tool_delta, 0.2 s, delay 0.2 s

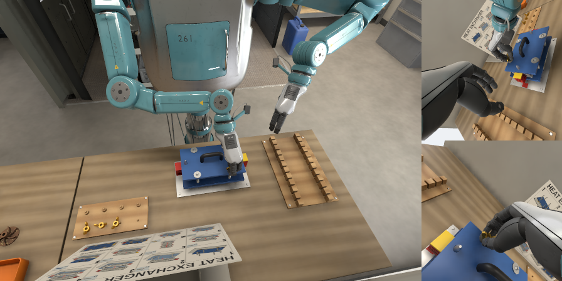R 79 609 367, 0 100 0, 23 0 -97, 8, tips 14 34 125, 24 56 125, 6 57 126. L 226 520 479, 0 100 -1, 43 1 90, 32, tips 15 -23 124, 24 -70 125, 7 -70 125. Base. Camera 733, 1 79 62, 100 -2 0

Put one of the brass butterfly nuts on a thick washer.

R498499500500499575492t500501499i500500500m500499500 L500500500500500500499t500500500i500501500m500500500 B500500500
